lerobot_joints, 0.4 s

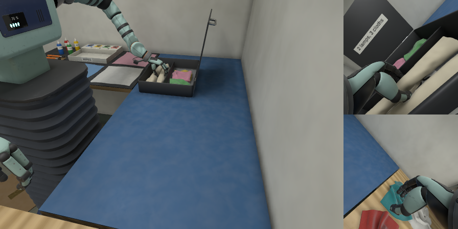R joints -25 95 9 130 72 -50 56, 348 -388 244, 0 0 -100, 100 9 0, 29, tips 12 19 105, 18 60 105, 3 60 105. L joints -6 81 -47 93 -55 -24 153, 326 518 32, 27 1 -96, -96 -9 -27, 35, tips 13 -16 104, 18 -63 105, 3 -63 105. Torso joints 359. Base. Camera 662 -528 527, -21 79 -58, 97 25 0
{"right_j1.pos": -25.1, "right_j2.pos": 94.5, "right_j3.pos": 9.3, "right_j4.pos": 129.6, "right_j5.pos": 71.8, "right_j6.pos": -50.2, "right_j7.pos": 56.4, "right_grip.pos": 36, "right_thumb_x.pos": 12.4, "right_thumb_y.pos": 18.6, "right_thumb_z.pos": 104.6, "right_index_x.pos": 17.9, "right_index_y.pos": 60.2, "right_index_z.pos": 105.4, "right_middle_x.pos": 3.4, "right_middle_y.pos": 60.5, "right_middle_z.pos": 105.0, "left_j1.pos": -6.4, "left_j2.pos": 80.9, "left_j3.pos": -47.0, "left_j4.pos": 93.4, "left_j5.pos": -55.2, "left_j6.pos": -24.0, "left_j7.pos": 152.6, "left_grip.pos": 43, "left_thumb_x.pos": 12.8, "left_thumb_y.pos": -15.6, "left_thumb_z.pos": 104.4, "left_index_x.pos": 18.0, "left_index_y.pos": -63.0, "left_index_z.pos": 105.4, "left_middle_x.pos": 3.1, "left_middle_y.pos": -62.9, "left_middle_z.pos": 105.2, "t1.pos": 358.6, "forward.pos": 0.0, "left.pos": 0.0, "turn_left.pos": 0.0}

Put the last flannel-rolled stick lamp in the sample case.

{"right_j1.pos": -25.0, "right_j2.pos": 94.6, "right_j3.pos": 9.1, "right_j4.pos": 129.6, "right_j5.pos": 71.8, "right_j6.pos": -50.2, "right_j7.pos": 56.5, "right_grip.pos": 36, "right_thumb_x.pos": 12.5, "right_thumb_y.pos": 18.4, "right_thumb_z.pos": 104.6, "right_index_x.pos": 17.9, "right_index_y.pos": 60.2, "right_index_z.pos": 105.4, "right_middle_x.pos": 3.4, "right_middle_y.pos": 60.5, "right_middle_z.pos": 105.0, "left_j1.pos": -4.3, "left_j2.pos": 84.9, "left_j3.pos": -49.4, "left_j4.pos": 96.6, "left_j5.pos": -47.1, "left_j6.pos": -23.3, "left_j7.pos": 147.5, "left_grip.pos": 56, "left_thumb_x.pos": 12.8, "left_thumb_y.pos": -11.6, "left_thumb_z.pos": 104.4, "left_index_x.pos": 18.0, "left_index_y.pos": -65.2, "left_index_z.pos": 105.4, "left_middle_x.pos": 3.1, "left_middle_y.pos": -73.0, "left_middle_z.pos": 105.1, "t1.pos": 358.6, "forward.pos": 0.0, "left.pos": 0.0, "turn_left.pos": 0.0}
